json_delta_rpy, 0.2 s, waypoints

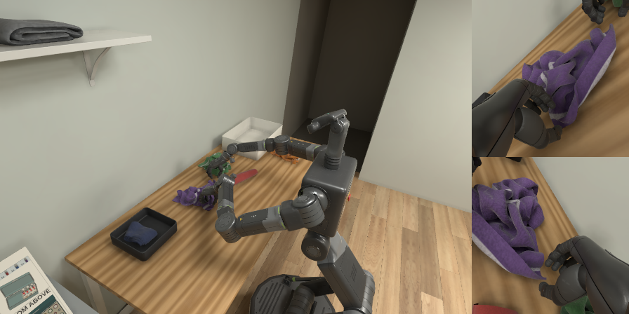R 686 -189 54, 3 2 -100, 79 61 4, 28, tips 15 26 124, 21 69 125, 4 69 125, -13 69 122, -28 71 109. L 573 34 51, 3 0 -100, -100 7 -3, 32, tips 15 -25 124, 21 -71 125, 4 -73 125, -13 -74 122, -28 -76 109. Base. Camera -97 1042 1052, 40 -77 -50, -87 -49 5

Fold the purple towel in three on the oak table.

{"right": {"position": {"x": -0.1, "y": -0.6, "z": -25.9}, "rotation": {"roll": 0.0, "pitch": 0.2, "yaw": -0.4}, "grip": 0.30, "thumb": {"thumb_x": -0.2, "thumb_y": -1.1, "thumb_z": 0.1}, "index": {"index_x": 0.0, "index_y": 0.1, "index_z": 0.1}, "middle": {"middle_x": 0.0, "middle_y": 0.4, "middle_z": 0.2}, "ring": {"ring_x": 0.0, "ring_y": -0.1, "ring_z": 0.0}, "little": {"little_x": 0.1, "little_y": -0.2, "little_z": 0.0}}, "left": {"position": {"x": -0.3, "y": 0.2, "z": -23.3}, "rotation": {"roll": 0.0, "pitch": 0.2, "yaw": -1.0}, "grip": 0.39, "thumb": {"thumb_x": -0.3, "thumb_y": 4.7, "thumb_z": 0.9}, "index": {"index_x": -0.2, "index_y": -2.1, "index_z": 0.2}, "middle": {"middle_x": 0.0, "middle_y": 0.1, "middle_z": -0.1}, "ring": {"ring_x": 0.0, "ring_y": -0.5, "ring_z": 0.0}, "little": {"little_x": 0.1, "little_y": 0.2, "little_z": 0.0}}, "base": {"forward": 0.1, "left": -0.4, "turn_left": 0.0}}
